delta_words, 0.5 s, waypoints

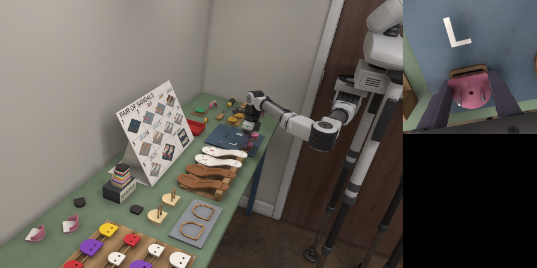R 291 730 1322, 0 100 -2, 39 2 92, 45. Base. Camera 761, 5 47 88, 99 -11 0

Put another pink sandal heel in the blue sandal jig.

R down 1 open 16
